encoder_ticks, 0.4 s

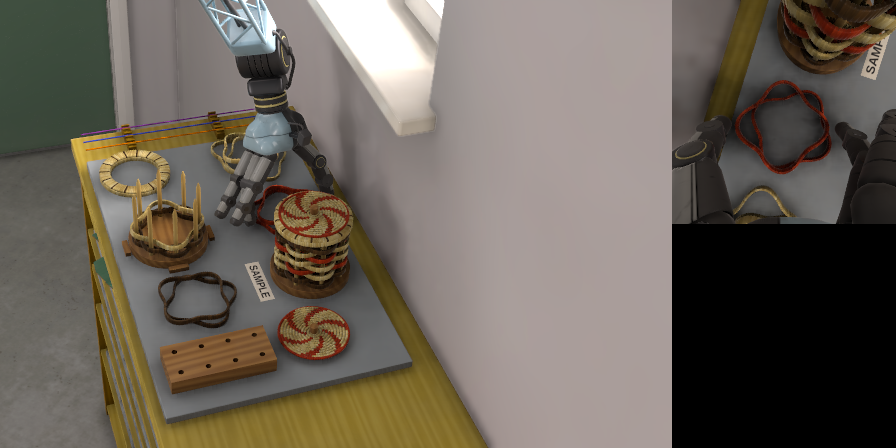R joints -11 85 13 65 -52 47 -134, 810 146 43, 4 -38 -93, -99 -14 1, 145, tips 0 -85 176, 30 124 157, 0 83 178, -30 123 159. Torso joints 857. Base. Camera 119 -1235 1315, 38 66 -65, 89 -45 7
1919,3010,2197,2783,1461,2587,525,145,0,-85,176,30,124,157,0,83,178,-30,123,159,857,0,0,2048

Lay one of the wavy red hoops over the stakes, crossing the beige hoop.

1918,3014,2197,2779,1460,2584,525,142,0,-83,176,30,123,158,0,81,178,-30,125,156,857,0,0,2048
